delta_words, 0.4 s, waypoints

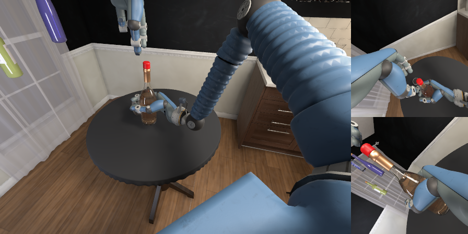R -201 439 628, -99 7 -8, -8 1 100, 20, tips 25 50 195, 37 107 197, 8 85 197, -22 95 193. L -141 160 628, 0 100 0, 9 0 -100, 60, tips 27 -32 197, 42 -118 199, 11 -118 199, -19 -64 106. Camera 614, 0 64 77, 100 0 0

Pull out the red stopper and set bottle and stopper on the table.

R left 1 up 5 away 1 tipright 1 close 15t505523494i500493499m500494498r500501500 L away 2 tipaway 0 open 1t500500500i500500500m500499500r500500500
